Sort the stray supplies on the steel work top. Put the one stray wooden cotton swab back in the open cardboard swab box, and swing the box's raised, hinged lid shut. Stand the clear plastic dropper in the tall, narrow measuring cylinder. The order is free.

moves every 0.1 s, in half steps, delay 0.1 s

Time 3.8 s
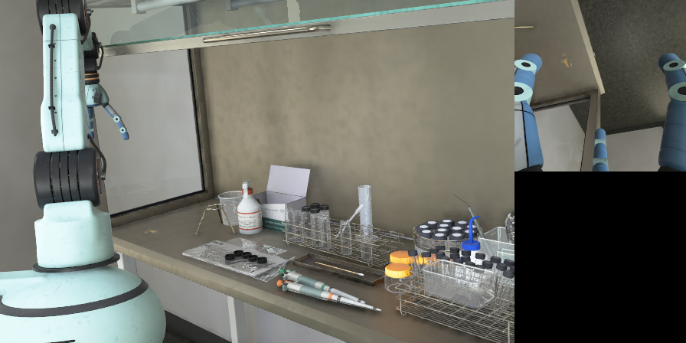C512 R381552669500600500400500506142t500418647i571541647m429541647e397473585

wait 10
R500504500
R500516498e500516500
R500530498e500534500
R500540498e500548500
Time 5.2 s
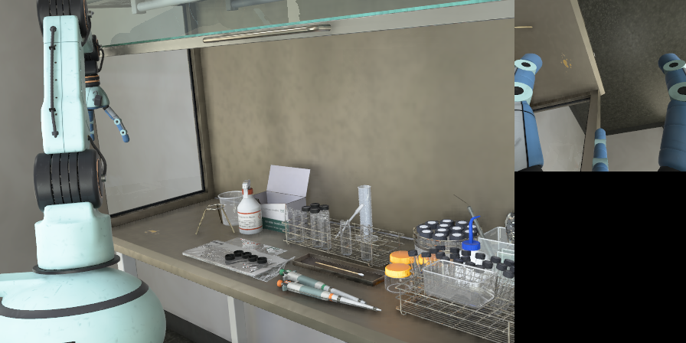C512 R381556669500600499400500506142t500418647i571541647m429541647e397477585

R500544498500500500500e500548500
R500548502e500546502
R500546504e500542502
R500538500e500540500
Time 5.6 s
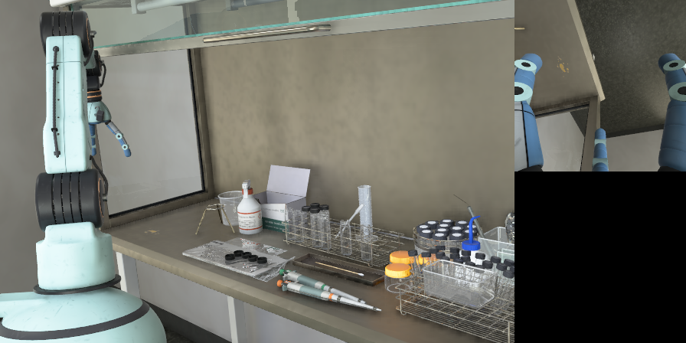C512 R381566669500600499400500506142t500418647i571541647m429541647e397487586

R500536500e500540498
R500540500e500540500
R500542502e500538500
R500540502e500538500
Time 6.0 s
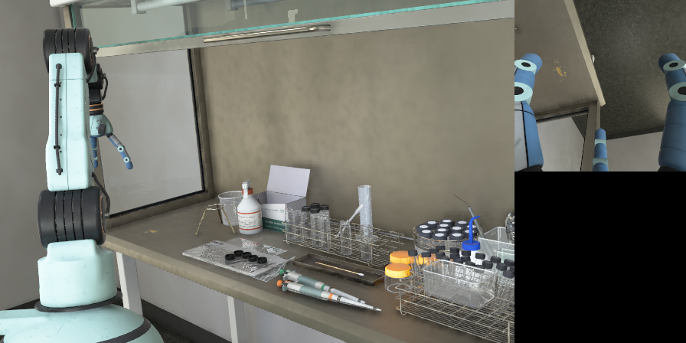C512 R381575669500600499400500506142t500418647i571541647m429541647e397496586

R500536500e500538500
R500538500e502538500
R500540500e502538500
R500538500e502538500
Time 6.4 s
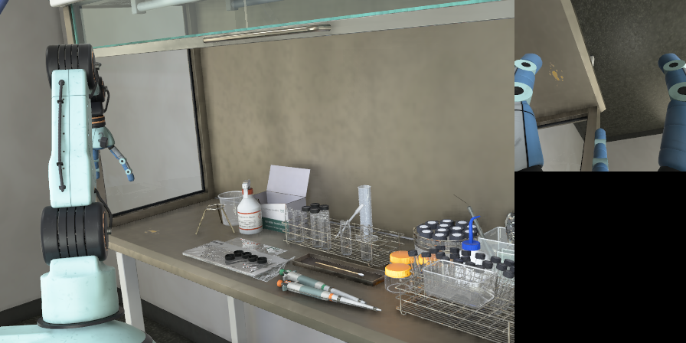C512 R381584669500600499400500506142t500418647i571541647m429541647e397504586

R500530500e502538498
R500518500e502530496
hold
hold
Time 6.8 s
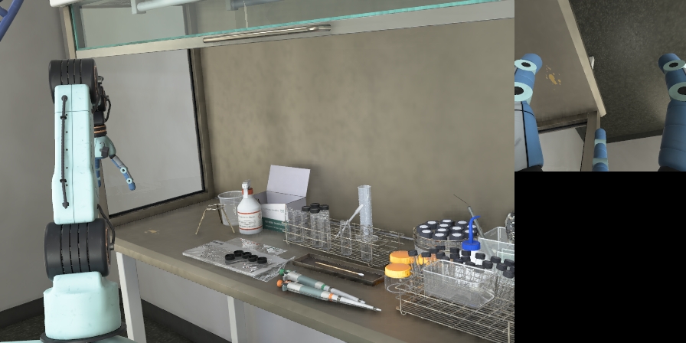C512 R381588669500600500400500506142t500418647i571541647m429541647e397510586

R500502500500500500500
hold
hold
R529504492500504500500t500502500i499500500m501500500
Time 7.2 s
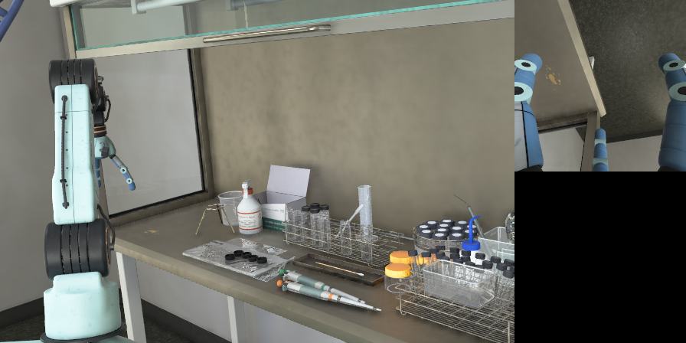C512 R381588669500600500400500506142t500418647i571541647m429541647e397510586

R561510482502508500500t500508503i489494504m511494504
R586510475502510500500t500504500i496498500m504498500
R598512472502510500500t500503499i493496499m507496499
R602512470502510500500i501500498m499500498
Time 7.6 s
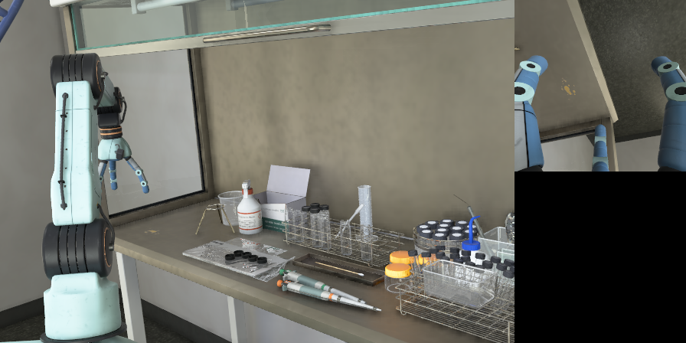C512 R399590664499600501401499513133t500424647i564537648m436537648e402507580

R604510468502510500500t500507499i499499498m501499498
R604508470502510500500t500509500i497498499m503498499
R606506470500508498500t500509500i492495500m508495500
R604506470500508498500t500505501i490495502m510495502
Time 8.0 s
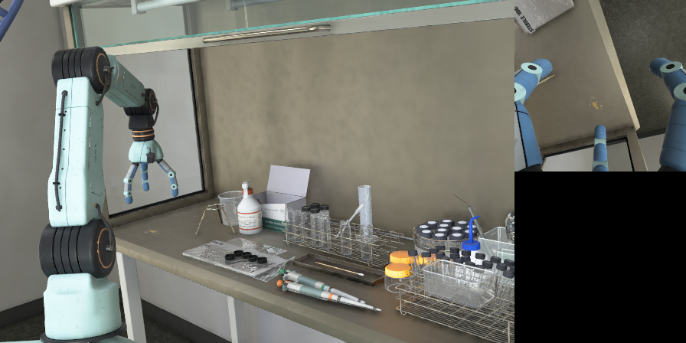C512 R422592658498600503402498519121t500432647i560535646m440535646e407505575

R602508470502508498500t500515502i478487502m522487502
R604506468502508498500t500505500i496498500m504498500
R604506468502508496500t500505499i500500499m500500499
R604506470502508496500i501501498m499501498
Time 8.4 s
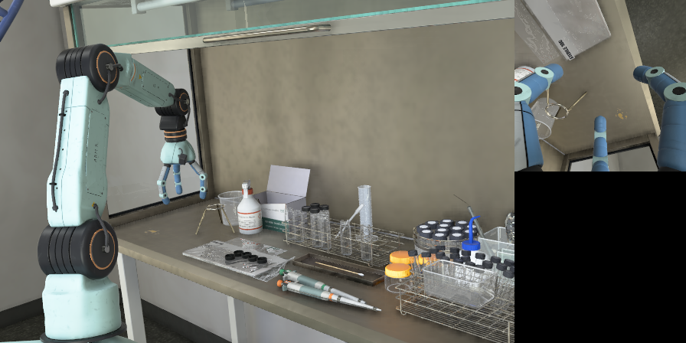C512 R445593651499600505403498525099t500441647i549528648m451528648e410504573

R604506470502508496500t500503500i487492498m513492498
R604504470502508498500t500501499i498499499m502499499
R604504468502508498500t500505500i496498500m504498500
R604504470502508496500
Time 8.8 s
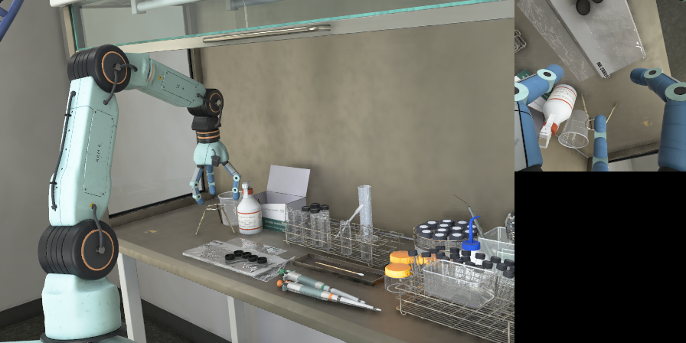C512 R465594645500600507405498531089t500443647i543525646m457525646e415505574

R602506470502508496500t500510500i496497500m504497500
R604504470502508496500t500507500i489494499m511494499
R604504470502508496500t500516498i477487495m523487495
R604504468504508496500t500505500i496498498m504498498
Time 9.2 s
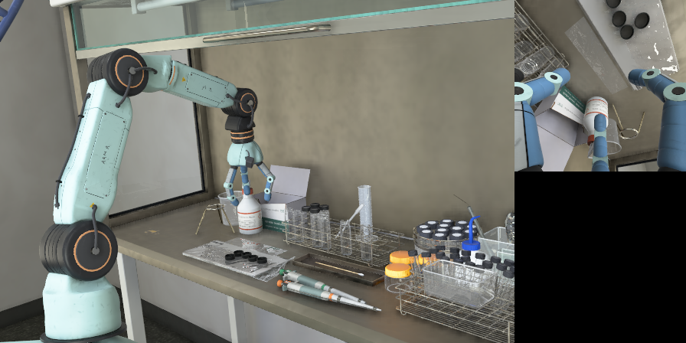C512 R491595637502600509407499537067t500454646i534520646m466520646e427509577

R602504470504508496500t500505497i500500495m500500495
R602504470502508494500t500502499i504502500m496502500
R604504470502508494500t500513497i489494497m511493497
R604502470504508494500t500504494i498499494m502499494
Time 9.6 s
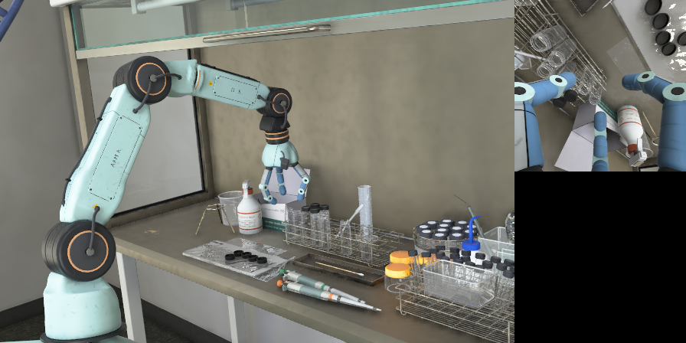C512 R515596631506599511409500542057t500462644i531518643m469518643e439515579

R604502470504510494500t500503493i500500495m500500495
R602502472504510494500t500501492i504502495m496502495
R602504472504510492500t500505494i500500495m500500495
R602504472505512490500t500507495i498498495m502499495
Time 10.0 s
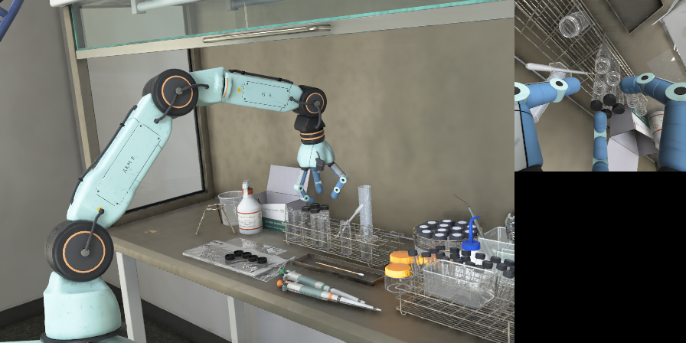C512 R535596625509599514412502548052t500466636i529517637m471517637e450521578

R596502474505512490500t500506497i496497497m504498497
R577502479505512490500t500505499i497498499m504498499
R553500485504510492500i495497500m504497500
R526498494t500498500m504497500
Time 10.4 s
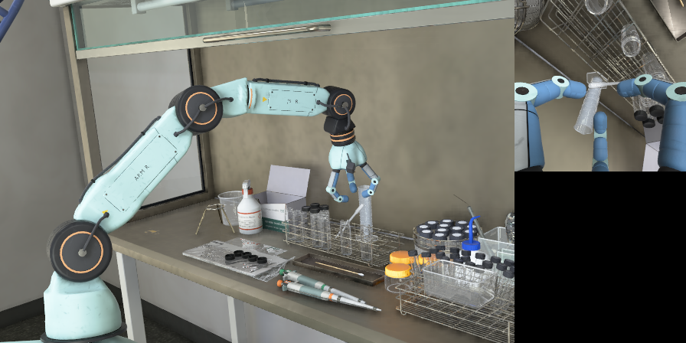C512 R554597620517597516417505556041t500474633i526515633m475515633e463531577

Rt500501499i498499499m501499499
Rt500504498i497498497m504498497
Rt500500499i499500500m501500500
Rt500502499i495497498m505497498
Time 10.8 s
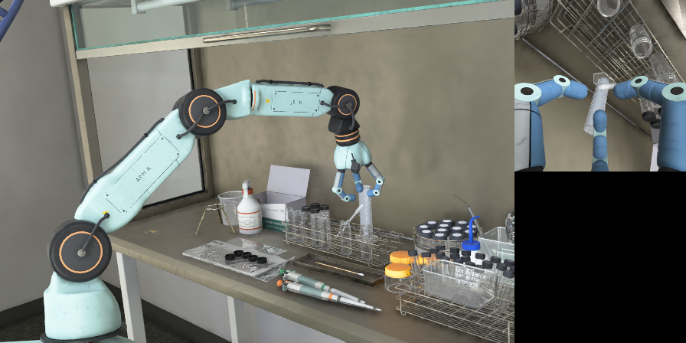C512 R556596619518597516418506557033t500476631i522512631m479512631e465532576

Rt500504498i491495496m508495496
R502510504t500499501i500500501m500500501
R504524506500502500500t500501500i499500500m501500500
R506534508t500501502i502501503m498501503
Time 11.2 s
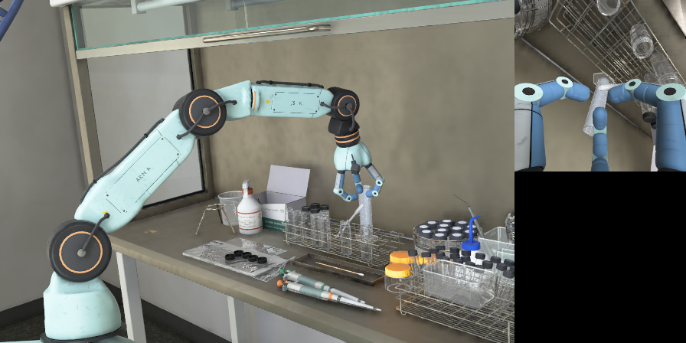C512 R556598620518597516418506557026t500477631i517510630m482510630e465533576

R506534506t500501500i499499500m501500500
R506532506t500502500i497498500m503498500
R506526506t500501500i499500500m501500500
R504518504t500503499i498499499m502499499
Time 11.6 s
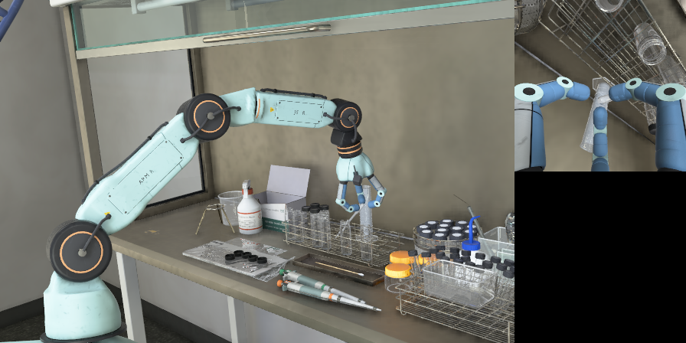C512 R558606622518597516418506557024t500478632i516509631m483510631e467536578

Rt500500501i502501501m498501501
R500502500t500500501
Rt500504501i497498501m503498501
Ri497498501m503498501
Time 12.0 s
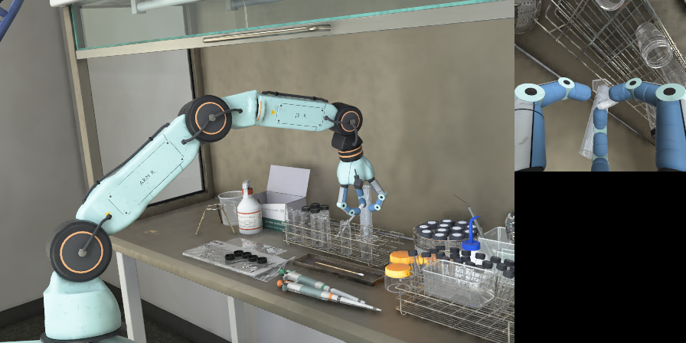C512 R558607622518597516418506557025t500479632i518510632m482510632e467537578

Rt500505500i496498500m504498500
Rt500504500i496498500m504498500
Rt500504500i496498500m504498500
Rt500504500i496498500m504498500
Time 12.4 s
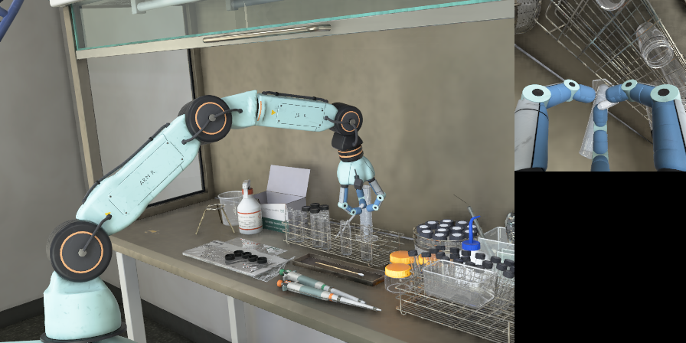C512 R558607622518597516418506557013t500486632i512507633m487507632e467537578

Rt500504500i496498500m504498500
Rt500504500i500500499m500500499
Rt500504500i500500499m500500499
Rt500504500
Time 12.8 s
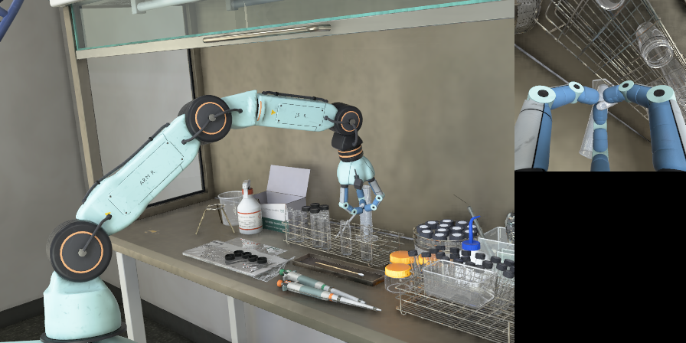C512 R558607622518597516418506557008t500490632i511506633m488507633e467537578

Rt500505500
Rt500500499i499499499m501499499
Rt500501498i496498498m504498498
hold
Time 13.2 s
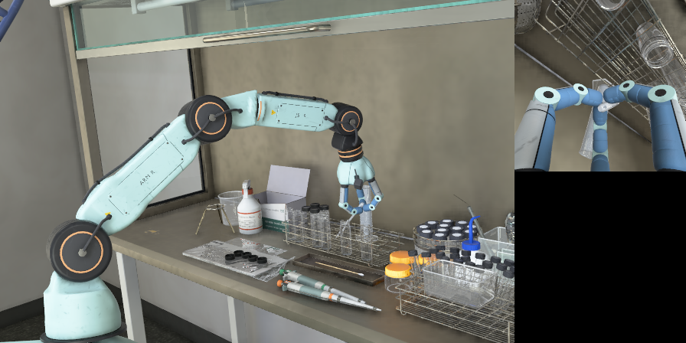C512 R558607622518597516418506557005t500493632i511506632m489506632e467537578

Rt500501499
hold
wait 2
R509484488
R520468475
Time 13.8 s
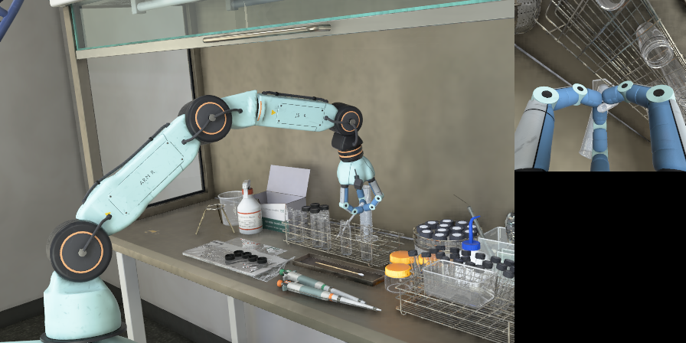C512 R558607622518597516418506557004t500494631i510505632m489505631e467537578

R526458469
R528452468
R524444473
R519438479
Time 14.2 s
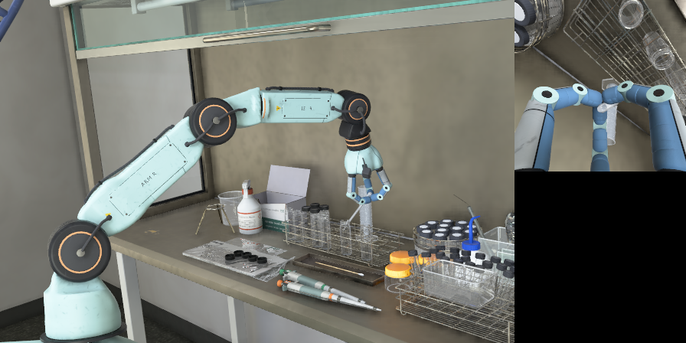C512 R563598616518597516418506557004t500494631i510505632m489505631e471538575

R513446487
R506464492
R502480498
hold
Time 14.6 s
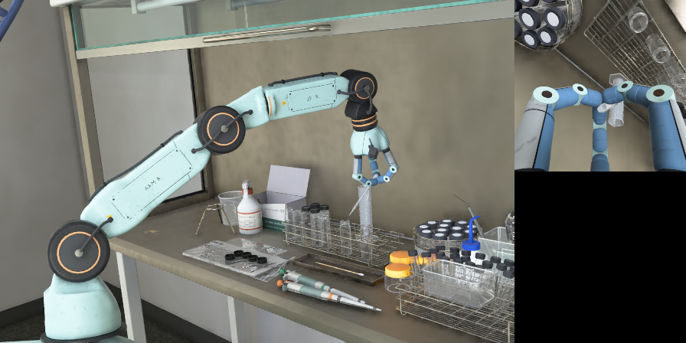C512 R566586612518597516418506557004t500494631i510505632m489505631e475543572

hold
R500500500
R500498502
R499486510496496494500
R497474522491488485500
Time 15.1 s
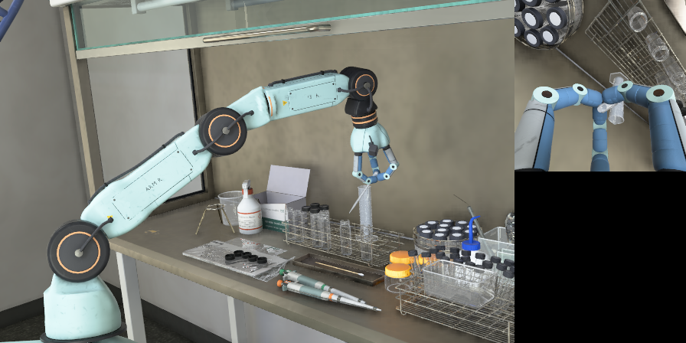C512 R566585613519597516418506557004t500494631i510505632m489505631e475543573

R490460531485484479500
R488448537483482477500
R488442539483480475500
R488440539483480475500
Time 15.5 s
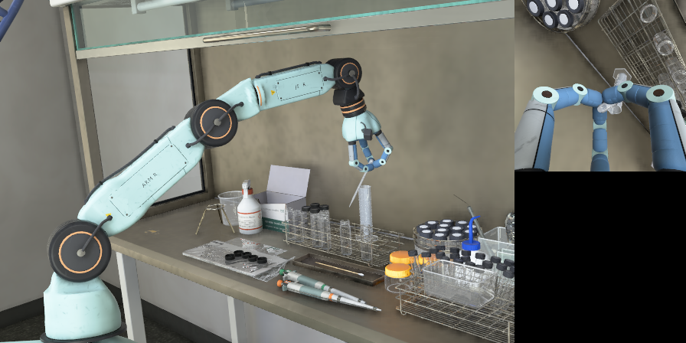C512 R564575620532594509414525544004t500494631i510505632m489505631e467537578

R488440539483480475500
R490446541483480475500
R493452544484480473500
R497460546484478473500
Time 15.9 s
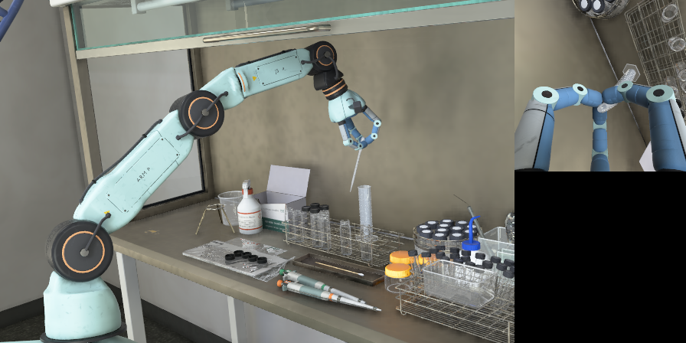C512 R562564627547588504415544529004t500494631i510505632m489505631e462533582

R503474548483480475500
R511484549483482477500
R513494543487484481500
R510502531493490486500
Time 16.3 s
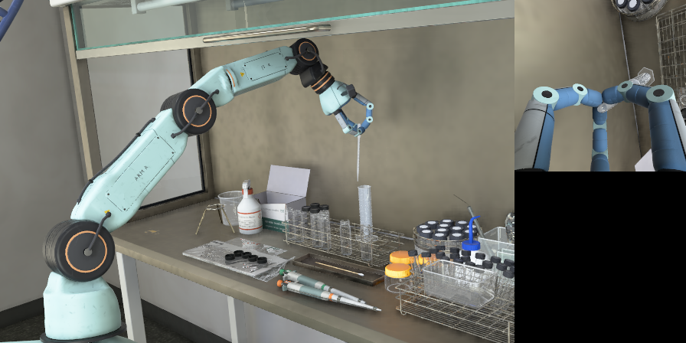C512 R564557639563577502423563507004t500494631i510505632m489505631e458534588

R505502514496494492500
hold
R502500500
hold
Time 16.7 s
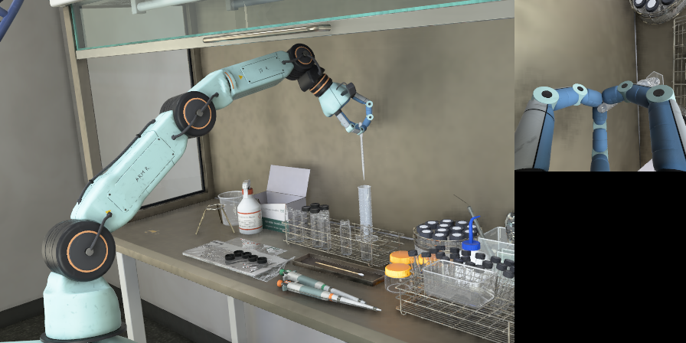C512 R565557642567574502426567503004t500494631i510505632m489505631e457534589

R500500500
R500502500
R500522498
R500548496
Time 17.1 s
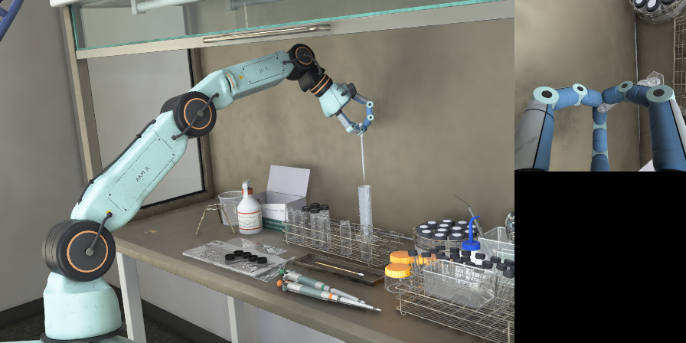C512 R565558642567574502426567503004t500494631i510505632m489505631e457535589

R500568496
R500582498
R498590500
R498588500
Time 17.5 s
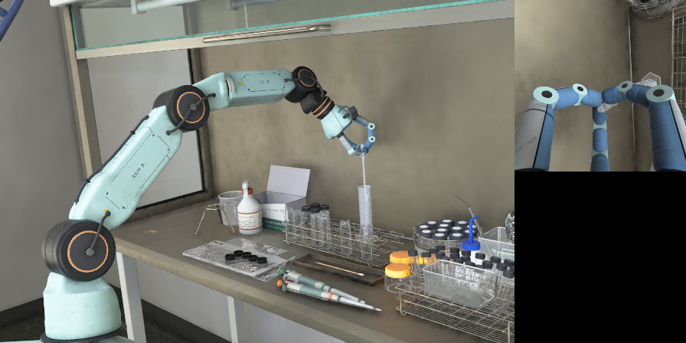C512 R565574641567574502426567503004t500494631i510505632m489505631e454531588

R498574500
R500556500
R500544500
R500534500
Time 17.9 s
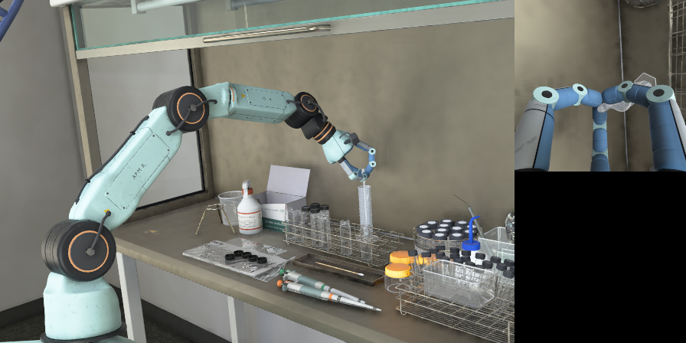C512 R565589641567574502426567503004t500494631i510505632m489505631e453531589

R500520500t500497501i500501500m500500499
Rt500491502i504503501m496503501
Rt500487502i507505501m493505501
Rt500489501i507505501m493505501
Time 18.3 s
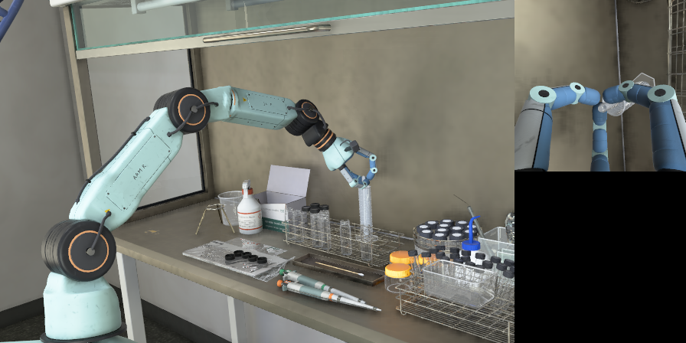C512 R565593641567574502426567503014t500486633i513507632m486507632e454532589

Rm496503501
Ri502501500
hold
hold
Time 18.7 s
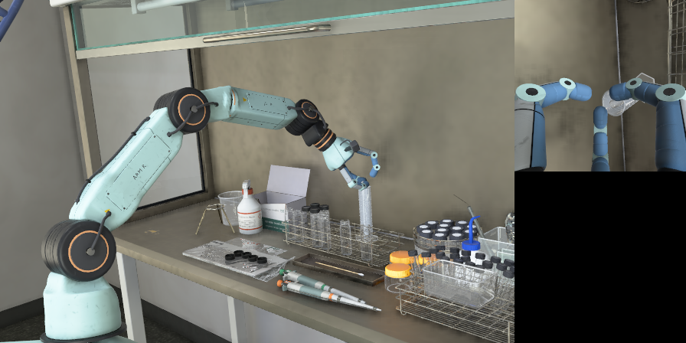C512 R565593641567574502426567503025t500480633i518510633m482510633e454532589

hold
R486478499
R474458498500502500500
R467462490504512502500
R469482480508524504500
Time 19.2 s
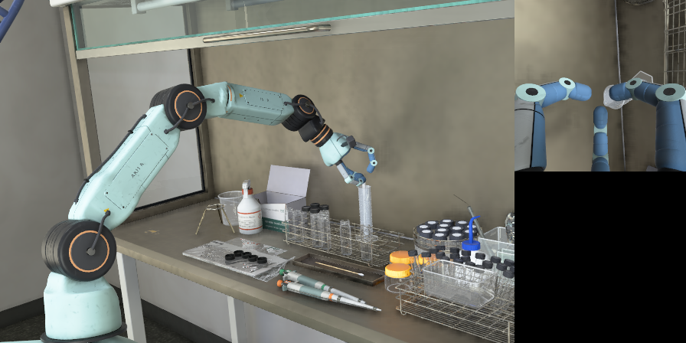C512 R561587640567574501426567505025t500480633i518510633m482510633e450528588

R471498476510530505500
R471504474512534505500
R472506472512534505500
R474508472512534507500
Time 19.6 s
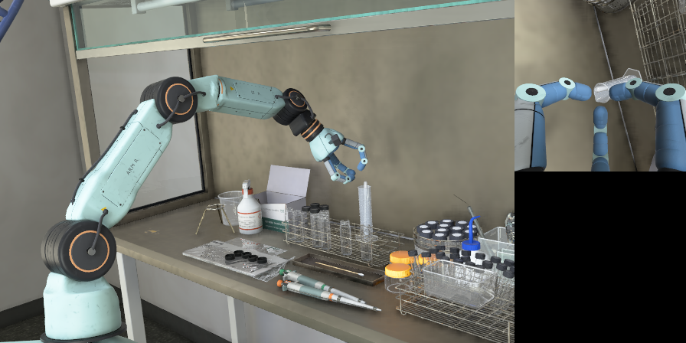C512 R556586635565576493427564524025t500480633i518510633m482510633e447525588

R476506472512534507500
R476504472512534505500
R476506470512536505500
R476506472510534507500
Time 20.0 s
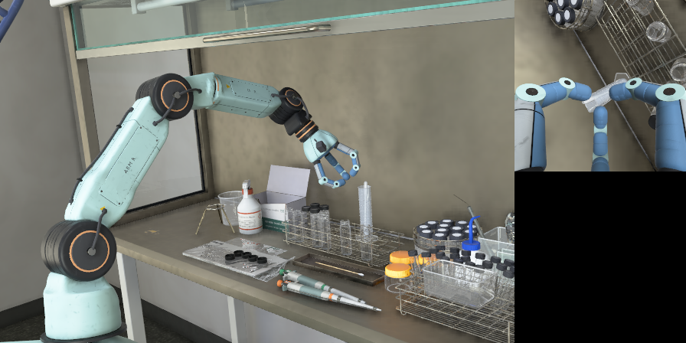C512 R549588628558580484436557551025t500480633i518510633m482510633e445523586

R478504473512534507500
R478504473512534507500
R478506473512534507500
R477508475512534505500
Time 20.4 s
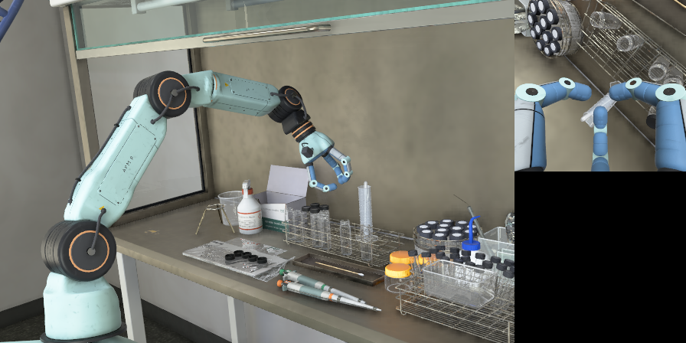C512 R544589622549584477449549571025t500480633i518510633m482510633e445522585

R480508473510534505500
R480508473510536507500
R481508475512534507500
R481508475512534505500
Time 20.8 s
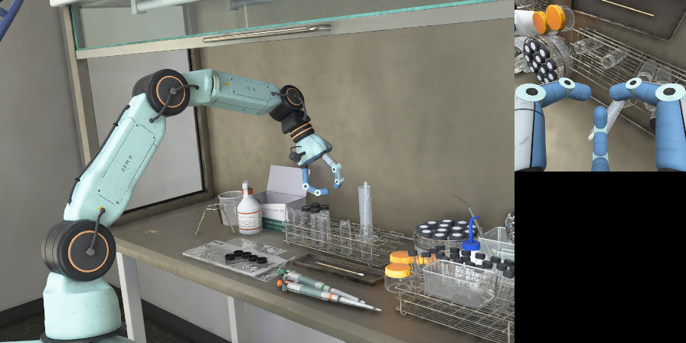C512 R539591616538588473469540586025t500480633i518510633m482510633e445521584

R481510475512534505500
R483512477512534507500
R485514477512534507500
R485516479512534505500
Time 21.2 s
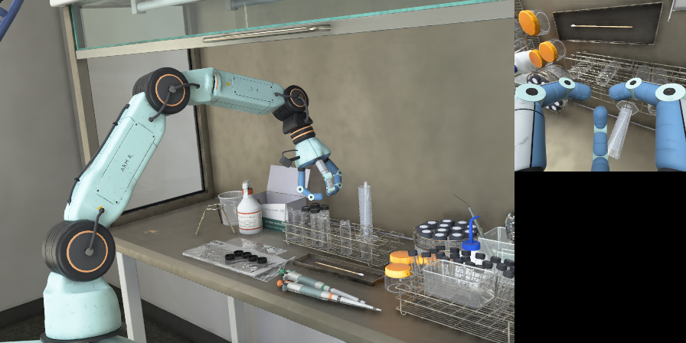C512 R535593611529592472488532594025t500480633i518510633m482510633e445520582

R485516479512534505500
R485518481512534507500
R487522481512534507500
R491524481512534505500
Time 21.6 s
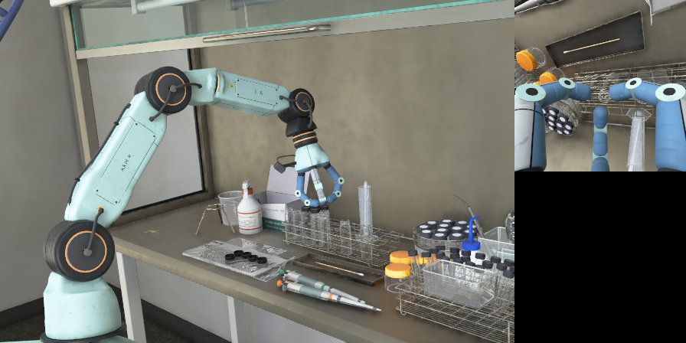C512 R531598606517595475516522596025t500480633i518510633m482510633e447520580

R491526483512534505500
R491528483512534507500
R493530486512534507500
R493534488512534505500
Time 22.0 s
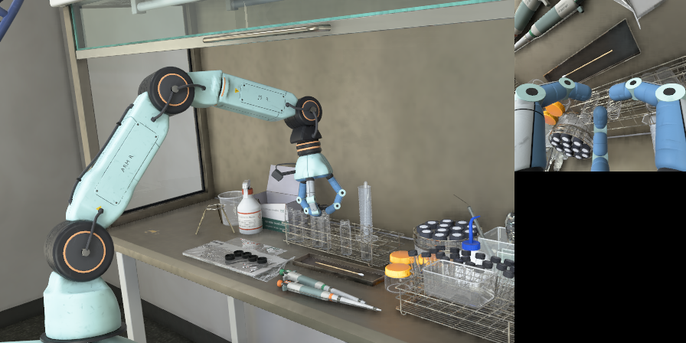C512 R529603603508598480537516592025t500480633i518510633m482510633e449520578

R495538488512534505500
R495538490512534505500
R496540492512534505500
R498542494512532505500
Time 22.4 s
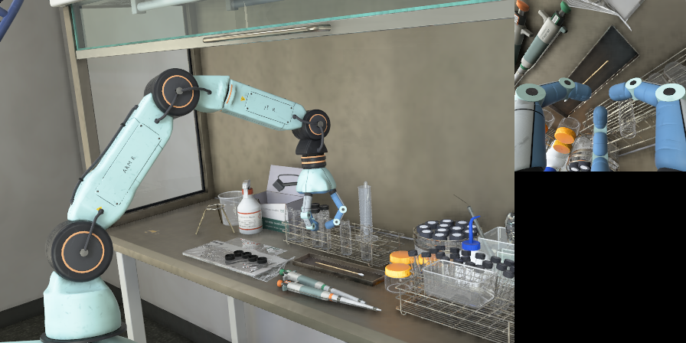C512 R527611601500599488559510580025t500480633i518510633m482510633e452521577

R500536496510524505500
R500524498506516502500
R500510498504510500500
hold
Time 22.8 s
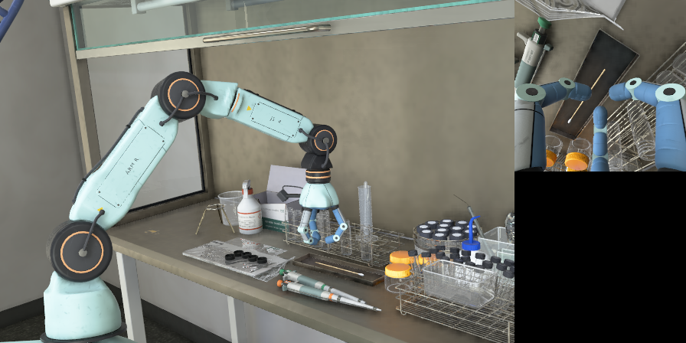C512 R527619600495600495574507567025t500480633i518510633m482510633e455523576

R500500500
hold
R498504500t500501500m501499500
R498520500t500504498i495497497m505497497
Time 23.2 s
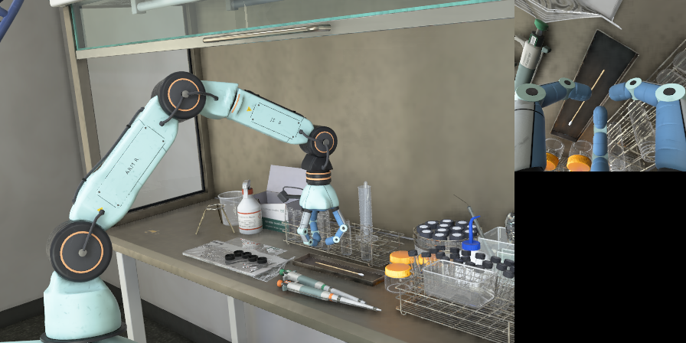C512 R527619600495600496574506566024t500480633i518510633m482510633e455523576

R498536500500498500500t500503500i497499500m502498500
R498542500t500505498i494497497m506497497
R498536500t500499501i501501501m499500501
R498528500t500499501i501500501m499501501
